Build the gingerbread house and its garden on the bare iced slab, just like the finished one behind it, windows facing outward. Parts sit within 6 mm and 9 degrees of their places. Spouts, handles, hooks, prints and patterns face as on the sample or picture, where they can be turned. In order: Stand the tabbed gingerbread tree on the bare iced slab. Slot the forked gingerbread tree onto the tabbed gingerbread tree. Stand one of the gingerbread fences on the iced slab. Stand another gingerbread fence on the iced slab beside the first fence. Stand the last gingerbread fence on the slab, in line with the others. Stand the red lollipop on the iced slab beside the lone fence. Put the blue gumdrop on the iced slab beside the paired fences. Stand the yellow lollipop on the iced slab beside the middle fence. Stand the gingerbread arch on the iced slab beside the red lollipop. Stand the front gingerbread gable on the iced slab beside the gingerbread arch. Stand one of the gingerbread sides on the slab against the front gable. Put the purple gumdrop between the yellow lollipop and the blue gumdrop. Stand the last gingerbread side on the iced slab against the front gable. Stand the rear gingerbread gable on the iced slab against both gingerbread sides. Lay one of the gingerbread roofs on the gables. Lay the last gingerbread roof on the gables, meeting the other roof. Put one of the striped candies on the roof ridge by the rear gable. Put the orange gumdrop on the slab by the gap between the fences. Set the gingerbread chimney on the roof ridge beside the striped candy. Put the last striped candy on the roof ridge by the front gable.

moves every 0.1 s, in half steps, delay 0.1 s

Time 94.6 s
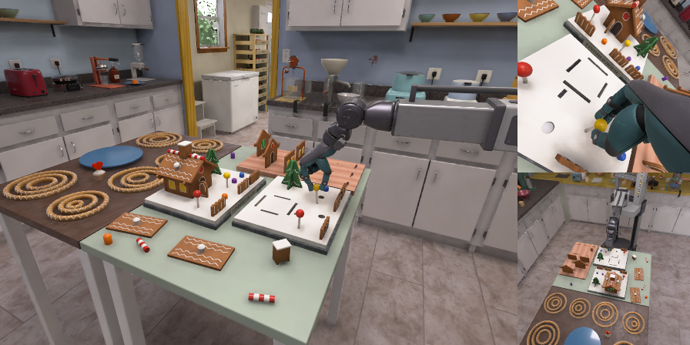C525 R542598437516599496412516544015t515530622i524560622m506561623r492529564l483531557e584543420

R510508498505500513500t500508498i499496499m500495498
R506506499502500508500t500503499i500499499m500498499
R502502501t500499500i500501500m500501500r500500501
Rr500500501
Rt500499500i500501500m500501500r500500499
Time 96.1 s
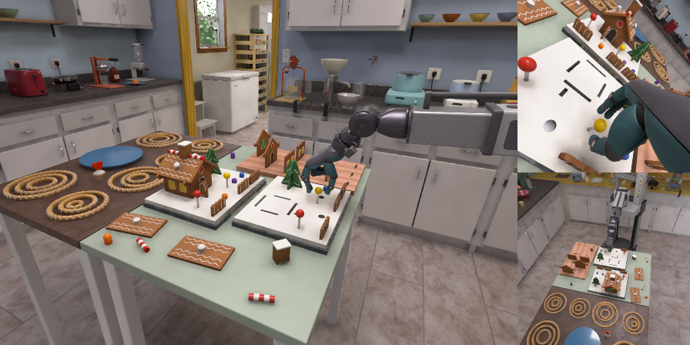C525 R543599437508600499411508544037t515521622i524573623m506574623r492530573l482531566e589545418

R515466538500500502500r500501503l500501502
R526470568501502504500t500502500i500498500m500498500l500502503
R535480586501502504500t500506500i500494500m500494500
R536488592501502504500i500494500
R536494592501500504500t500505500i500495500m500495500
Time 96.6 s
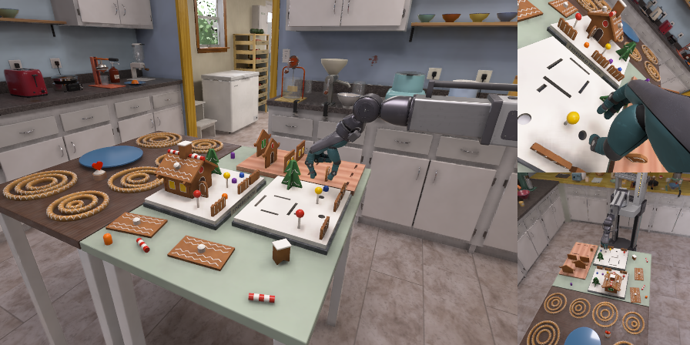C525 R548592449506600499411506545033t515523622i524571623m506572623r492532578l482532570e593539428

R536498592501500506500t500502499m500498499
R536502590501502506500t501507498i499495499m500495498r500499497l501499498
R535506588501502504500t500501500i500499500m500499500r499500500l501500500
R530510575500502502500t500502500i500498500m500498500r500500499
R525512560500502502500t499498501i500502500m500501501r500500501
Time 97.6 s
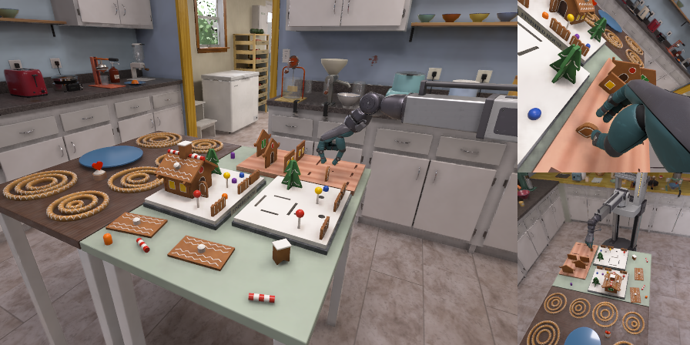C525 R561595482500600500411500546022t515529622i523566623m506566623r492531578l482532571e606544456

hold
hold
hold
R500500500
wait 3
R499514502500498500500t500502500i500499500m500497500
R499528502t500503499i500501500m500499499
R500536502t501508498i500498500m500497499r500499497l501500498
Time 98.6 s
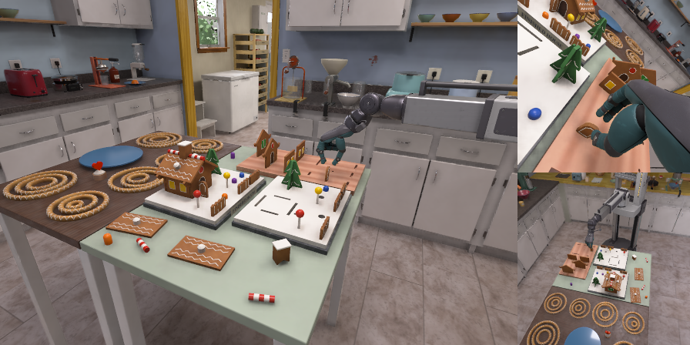C525 R561596482500600500411500546021t515529622i523566623m506566623r492531578l482532571e605544456

R502536501t500501500m500499500r499500500l501500500
R500528502t500501500i500501500
R500520500t500504499i500498499m500497499r500500498l501500499
R500512500t500498500i501500500m500501500r501500500l500501501
Rt500502500i500498500m500499500r500500499l500501500
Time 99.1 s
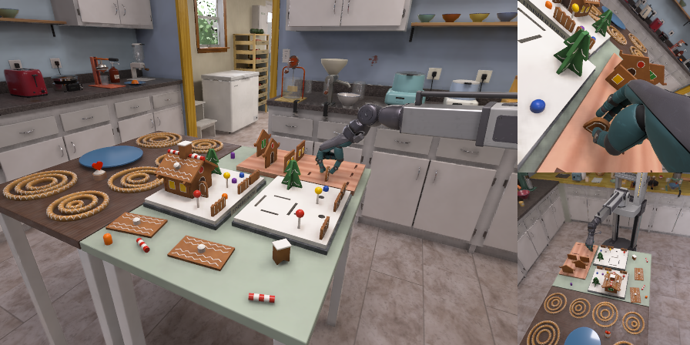C525 R561604482500600500411500545015t515534621i523565623m506563622r491531578l482532570e605551456

Rt501505499i499497500m500498500r500499496l501500498
Rt500498501i500501500m500500501r499500500l500500501
Rt500500501i500499500m500498500r500500501
Rt499501501i501498500m500496500
Ri500498500m500495500
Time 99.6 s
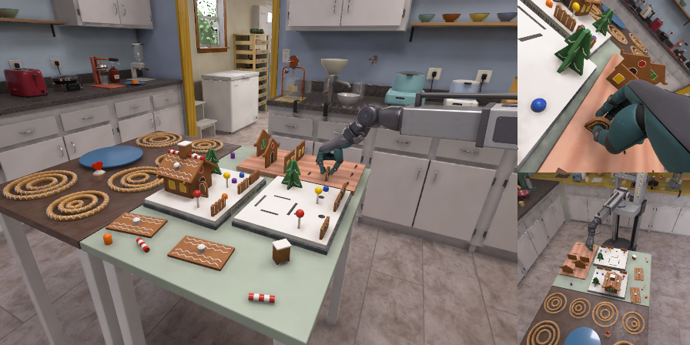C525 R561605482500600500411500545013t515535621i523564623m506562623r491531577l481532570e605552456

Rt500504501i500497500
Rm500496501
Rt500499500i500498500m500501500
R500500502i500497499
Ri500496499m500501499
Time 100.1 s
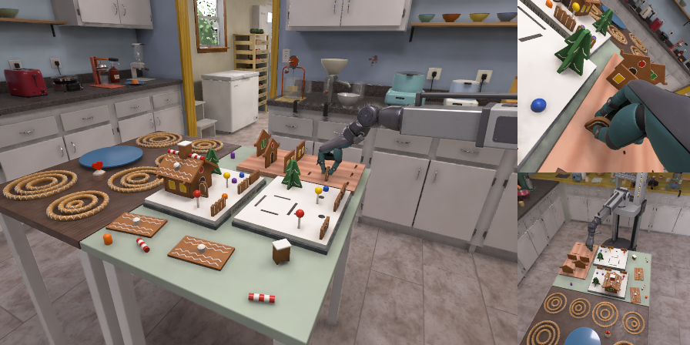C525 R561604482500600500411500545006t515537623i524560622m507557624r491531578l481532570e605551456

hold
Ri500501501
hold
Ri500499500
Ri500496499
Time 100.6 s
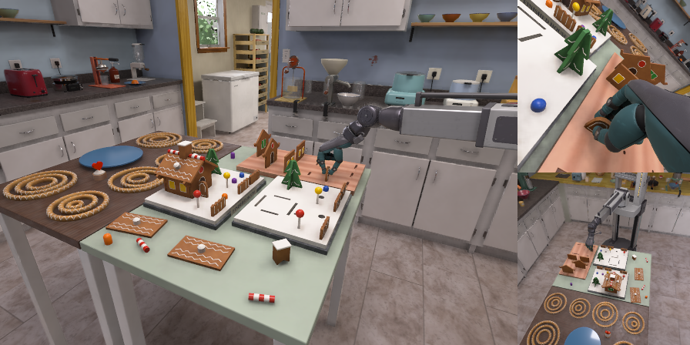C525 R561604482500600500411500545007t515536622i524558622m507558623r491531578l481532570e605552456

Ri500495499
Ri500497499
Rt501506498i499499499m500498499r500500499l501500500
Rt501511496i499498499m499496498r500499496l501500497
Rt501513495i499496499m499495498l502499496
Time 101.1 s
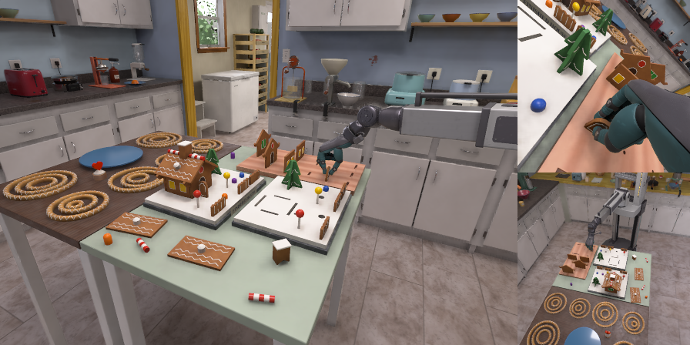C525 R561604482500600500411500545005t515537622i524556621m507558622r491531578l482532570e605552456

Rt501510496i499494498r500499496
Rr500499496l502500496
Rr500499496l502500496
Rr500499496
R500498502r500499496l501499496
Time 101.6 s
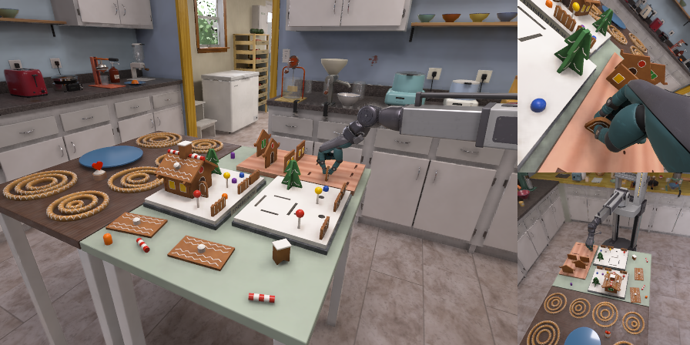C525 R561604482500600500411500545003t515538621i524556621m506557622r492530573l483531564e605552456

R500490502
R500478502r500499496l500500497
R500464502r500499496l500500498
R500454498500502500500
R490450482500514498500r500500496l500500498
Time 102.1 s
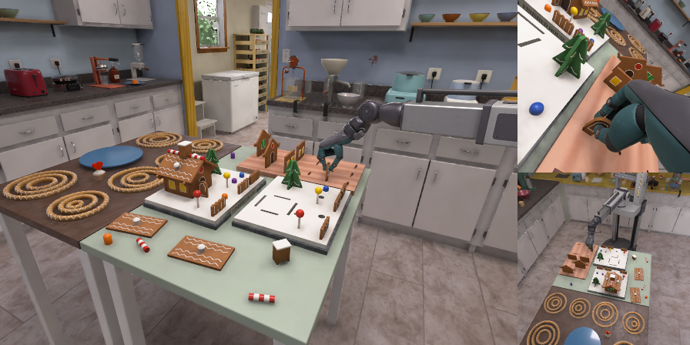C525 R560600482500600500411500545003t515538621i524556621m506557622r492528568l483531559e605548456

R479452464497528497500
R469458448497542497500
R463466441497550497500
R460472435497552497500
R460476434495554495500
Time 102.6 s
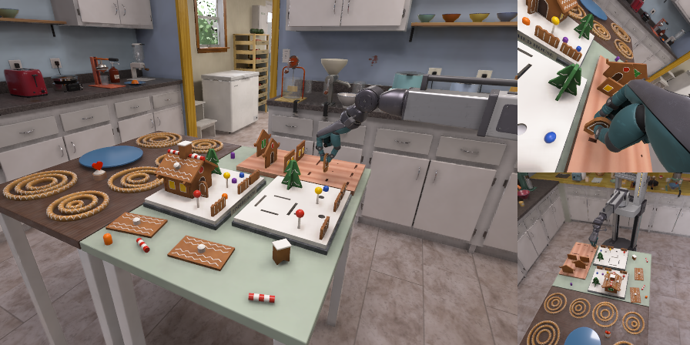C525 R555588472502600498427503568003t515538621i524555621m506557622r492528565l483531557e597537442

R460480434495556495500
R458482434495556497500
R460488434494554499500
R460492434494556499500
R462496435493556497500
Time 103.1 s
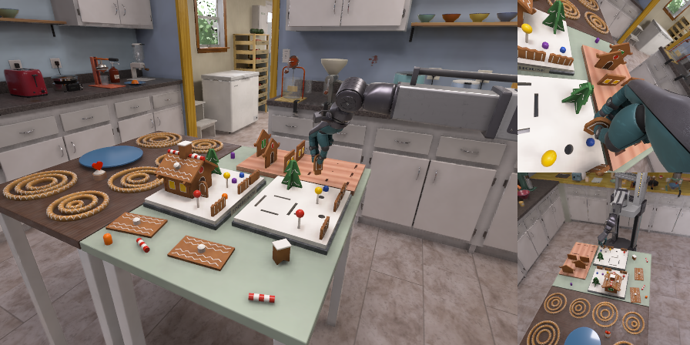C525 R544583453503600492469508595003t515538621i524555621m506557622r492528565l483531557e578532422

R462498433493554497500
R460504435492554500500
R460512434492556502500
R462524433492554502500
R465536438494550501500
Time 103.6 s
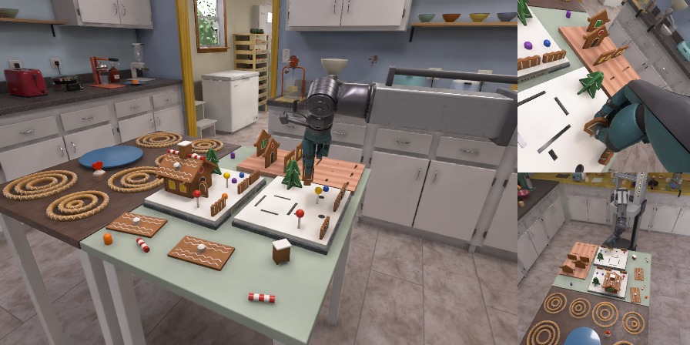C525 R533584435497599487520513597003t515538621i524555621m506557622r492528565l483531557e557531407

R470550452494542501500
R480556468496528501500
R490548484496516501500
R497532495
R500514502
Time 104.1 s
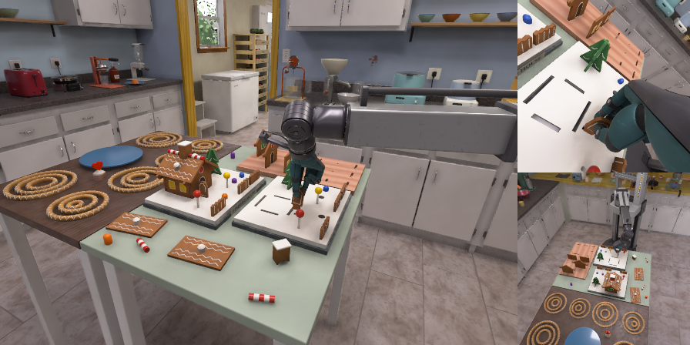C525 R526597423491599485550517585003t515538621i524555621m506557622r492528565l483531557e545542400

Rt501509497m500495498r500501498
R500500502
R500500502
hold
R503504505501498498500
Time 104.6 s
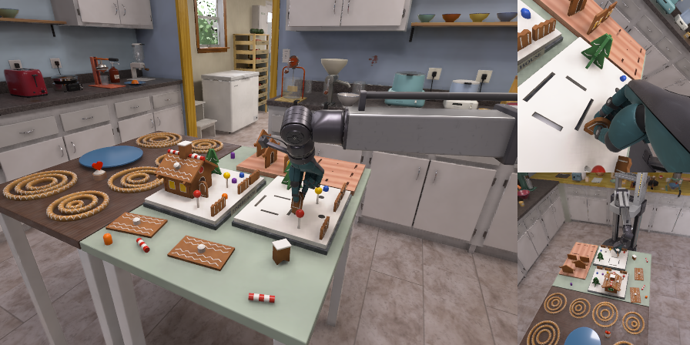C525 R526598422491598485550518585003t515538621i524555621m506557622r492529564l483531556e545543400

R506506507501498494500
R506506507501498496500
R504504507
R503504505
R503504505
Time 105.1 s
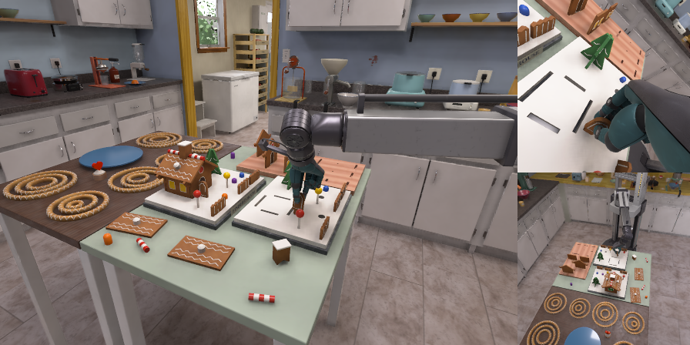C525 R528599424494599486549515586003t515538621i524555621m506557622r492529564l483531556e545544401

hold
R501502504
R498502499507500496500
R497502495515500492500
R497502495
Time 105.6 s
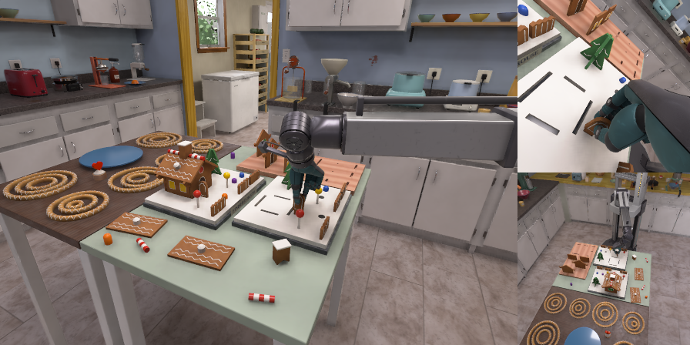C525 R528600424496599489549511586003t515538621i524555621m506557622r492529564l483531556e544545400

hold
hold
R502500501500500500500
R502500501502500500500
R500502498505500497500
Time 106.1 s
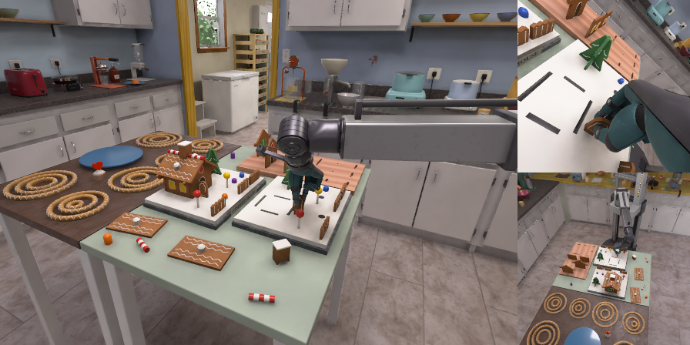C525 R527601423498600493550507587003t515538621i524555621m506557622r492529564l483531556e543547397

R497506497509500496500
R497510495511500495500
R497510495511500495500t501507498i499496499m500496498
Rt500502499i500499499m500499499
R500498500501500498500t500499500i500501500m500501500r500500499
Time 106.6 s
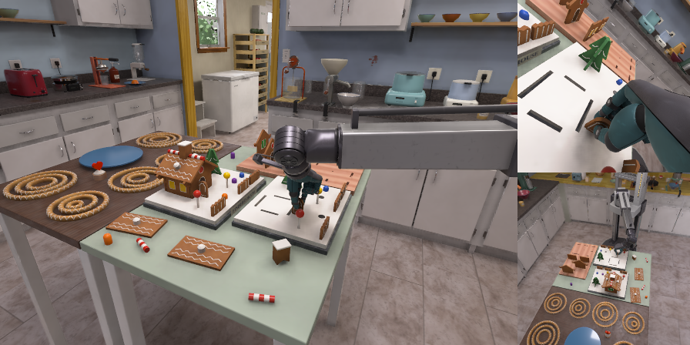C525 R527603422501600501550498587003t515538622i524555621m506557622r492529564l483531556e541550393

R500498502r500500499
Rt500499500m500501500r499500500
Ri500501501m500501500r499500500
Rt500497500i500503501m500503500r500500499
Rt500494500i500507501m500507500r500500503l500500503
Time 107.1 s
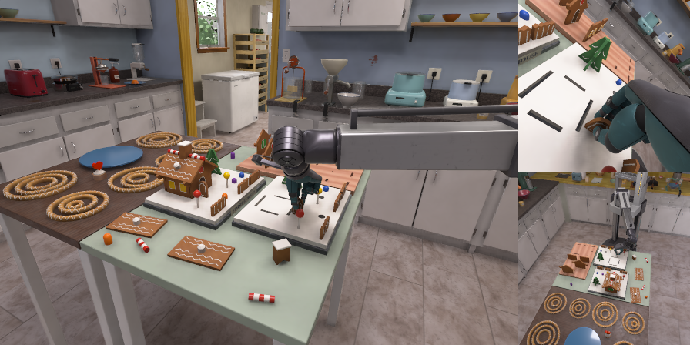C525 R527602422502600501550498587007t514536622i524557622m506559622r492529564l483531556e540551392

Ri500507501r500501506l500500508
Rt501496500l500500506
Ri500503500m500502501r499503506l500501509
Rr499502505
Rr499501503
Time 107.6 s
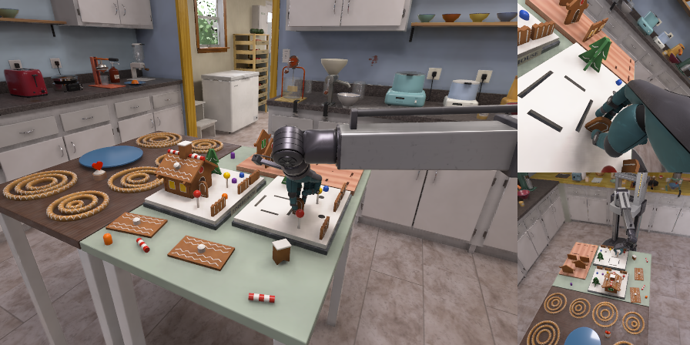C525 R527602422502600501550498587021t515530622i524565623m506566623r492531573l482531565e540550392

R500492502r500500502l500502504
R500478502r500500502l500501502
R502464501l500501502
R502456501r500500501l500501502
R500460502r500500501
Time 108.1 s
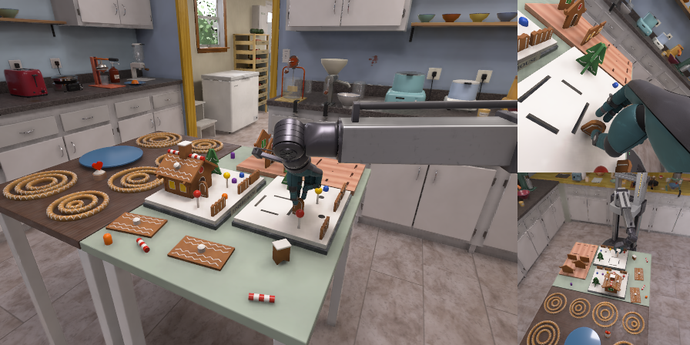C525 R527597422502600501550498587021t515530622i524566623m506566623r491531577l482532569e540547392

R500472502
R500484502l501500501
hold
hold
hold
B504501500
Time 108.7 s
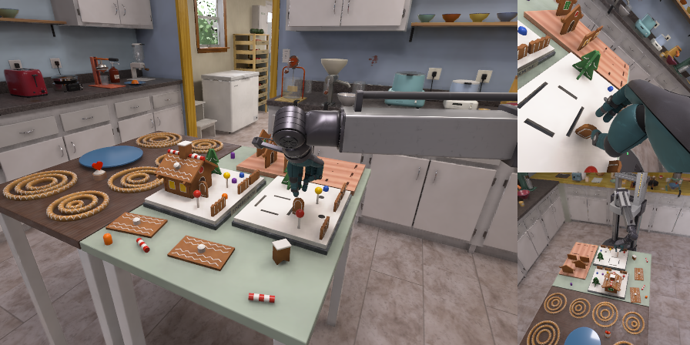C525 R527592422502600501550498587021t515530622i524566623m506566623r491532578l482532571e540541392

B515505500
B530510500
R493504506 B541514500
B545514500
B541513500
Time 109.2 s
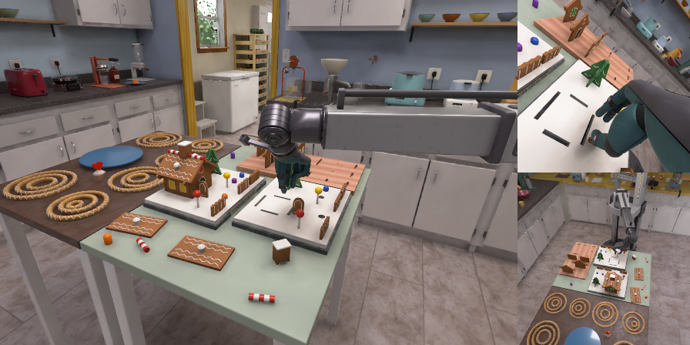C525 R517592427502600501550498587021t515530622i524566623m506566623r491532578l482532571e530542398

B530510500
B514505500
hold
hold
R502498501
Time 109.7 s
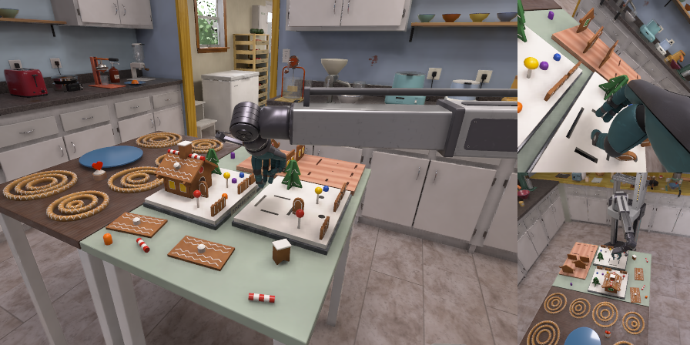C525 R505592434502600501550498587021t515530622i524566623m506566623r491532578l482532571e519541404

hold
hold
hold
hold
R503492520500490500500
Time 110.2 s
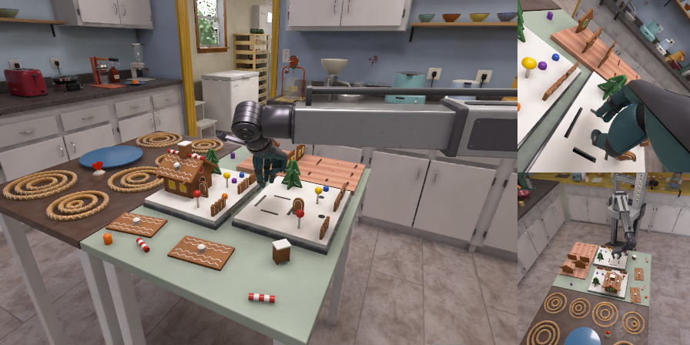C525 R505592434502600501550498587021t515530622i524566623m506566623r491532578l482532571e518541404

R504486542500478500500
R507482566500464500500
R510480584500454502500
R510480596499448502500
R510482596499448502500
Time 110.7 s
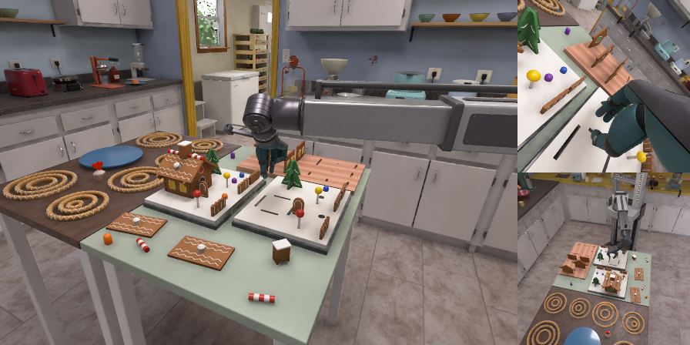C525 R506588446502600501528498596021t515530622i524566623m506566623r491532578l482532571e526538413

R511482598500446502500
R511482598500446502500
R510484596500446502500
R509484599500446502500
R509484599500446502500
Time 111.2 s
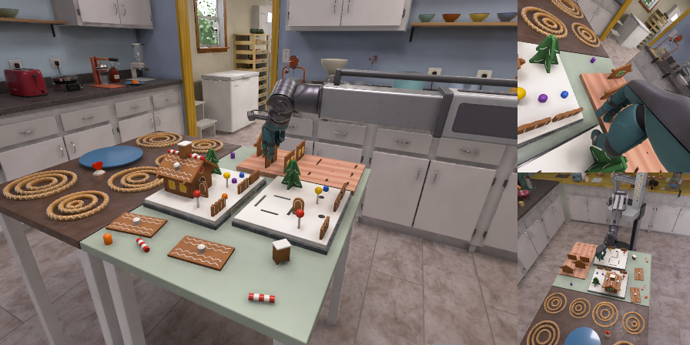C525 R509584474501600501474500597021t515530622i524566623m506566623r491532578l482532571e543534441

R511486598500446502500
R511488598500446502500
R511488598499448502500
R511490598498448500500
R510492596498448500500
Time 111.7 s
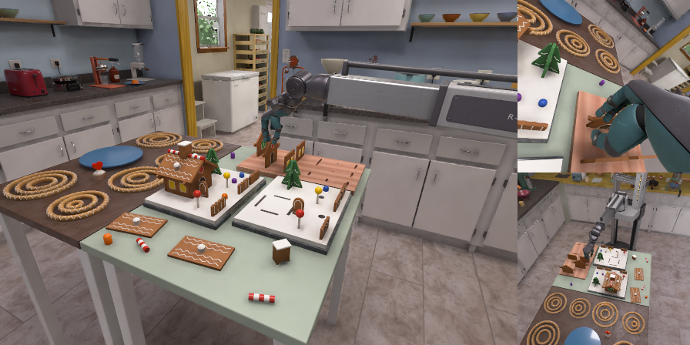C525 R511580499500600500432500573021t515530622i524566623m506566623r491532578l482532571e554531471

R508496585500454502500
R508500568500464502500
R505506546500476502500
R503508530500484500500
R503506514500492500500
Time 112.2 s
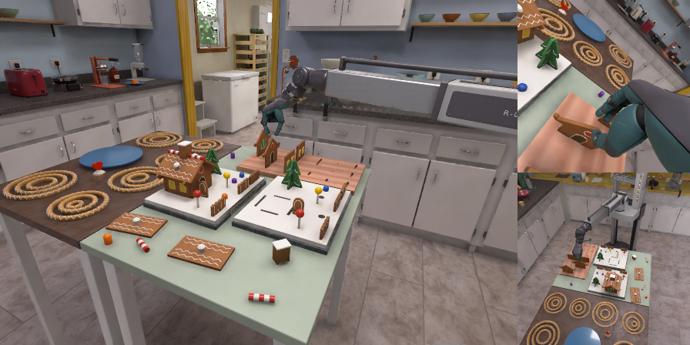C525 R512580516500600500412500548021t515530622i524566623m506566623r491532578l482532571e557531490

hold
hold
R500500502
R500502502t500501501i500498500m500498500
R502514501t500502499i499497499m500498499
